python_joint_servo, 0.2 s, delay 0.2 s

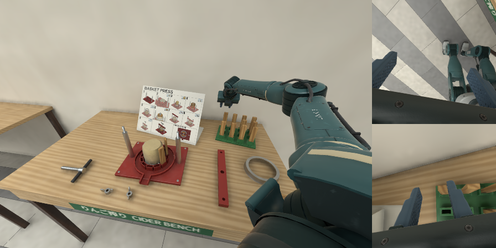R joints 102 65 -118 55 -102 51 46, 570 -673 187, 42 -44 -80, -73 -69 -1, 40. L joints 128 67 -94 106 -64 115 37, 363 327 392, -1 -1 -100, -15 -99 1, 110. Torso joints 404. Base. Head -35 34. Camera 101 -51 550, 68 -48 -56, -58 -82 0
right.servo_j([1.784, 1.128, -2.051, 0.961, -1.783, 0.884, 0.804])
right.gripper.move(0.040)
left.servo_j([2.234, 1.161, -1.634, 1.859, -1.125, 2.007, 0.644])
left.gripper.move(0.110)
torso.move(0.404)
base.move(0.000, 0.000, 0.000)
head.move(-0.613, 0.594)

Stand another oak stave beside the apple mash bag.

right.servo_j([1.664, 1.037, -2.056, 0.796, -1.778, 0.842, 0.935])
